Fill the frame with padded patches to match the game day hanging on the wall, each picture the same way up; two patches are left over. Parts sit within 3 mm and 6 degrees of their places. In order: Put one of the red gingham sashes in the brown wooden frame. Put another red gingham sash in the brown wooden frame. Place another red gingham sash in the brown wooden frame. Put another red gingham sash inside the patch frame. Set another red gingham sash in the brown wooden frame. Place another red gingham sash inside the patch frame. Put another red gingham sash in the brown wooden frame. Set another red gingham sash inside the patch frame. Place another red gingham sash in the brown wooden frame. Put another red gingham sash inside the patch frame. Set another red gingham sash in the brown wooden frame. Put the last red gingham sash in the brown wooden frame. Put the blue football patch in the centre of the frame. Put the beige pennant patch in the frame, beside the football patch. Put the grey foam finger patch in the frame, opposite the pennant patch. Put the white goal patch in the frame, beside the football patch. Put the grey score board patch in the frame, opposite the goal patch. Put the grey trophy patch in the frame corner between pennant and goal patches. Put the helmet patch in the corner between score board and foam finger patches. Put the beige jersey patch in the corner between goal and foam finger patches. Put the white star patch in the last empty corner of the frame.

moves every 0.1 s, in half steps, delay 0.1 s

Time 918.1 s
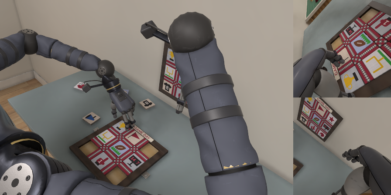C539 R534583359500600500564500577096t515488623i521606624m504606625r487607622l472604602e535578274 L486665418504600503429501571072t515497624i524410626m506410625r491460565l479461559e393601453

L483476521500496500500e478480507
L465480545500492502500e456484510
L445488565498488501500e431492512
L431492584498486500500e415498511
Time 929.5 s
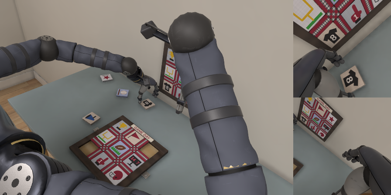C539 R534584359500600500564500577096t515488623i521606624m504606625r487607622l472604602e535578274 L512666461500600500421500439072t515497625i523410626m506409626r490459566l479461559e413602445

Le509462496
hold
hold
hold
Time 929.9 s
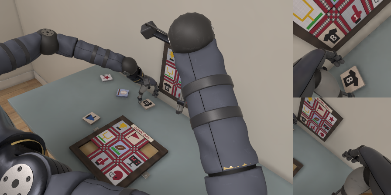C539 R534584359500600500564500577096t515488623i521606624m504606625r487607622l472604602e535578274 L512666461500600500421500439072t515497625i523410626m506409626r490459566l479461559e415595444

hold
hold
L499518498t500496500i500503500m500505500
L499534498502500500500
L499536498t500496500m500505500
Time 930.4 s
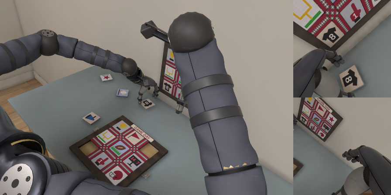C539 R534583359500600500564500577096t515488623i521606624m504606625r487607622l472604602e535578274 L512669461500600500421500439069t515495625i523411626m506412626r490459566l479461559e415596444

L500526500t500496500i500503500m500505500e505506495
L500516500t500496500i500503500m500505500e503504497
Lt500496500i500503500m500505500e502502499
L500502500t500496500i501503500m500505500
